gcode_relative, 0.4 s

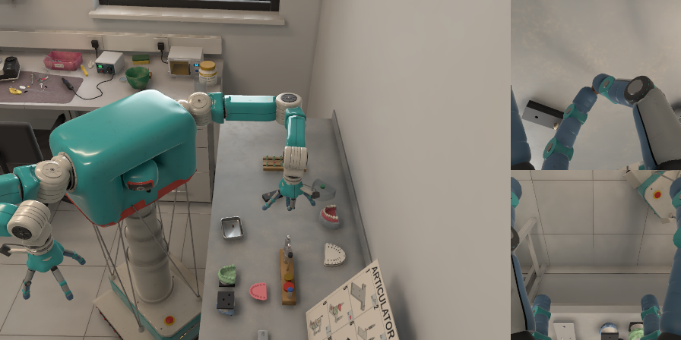R 299 -405 198, 0 0 -100, 0 100 0, 126, tips 0 -73 123, 72 0 123, 0 72 123, -72 0 123. L 478 298 90, 0 1 -100, 81 -59 0, 1, tips 0 6 123, 83 0 118, 0 -8 123, -84 0 118. Base. Camera 1079 -529 1142, -51 55 -66, 71 70 4

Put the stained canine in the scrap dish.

T2 G91 G1 X-57.1 Y-99.1 Z-3.1 A-0.1 B-0.4 C-20.0 S0.0
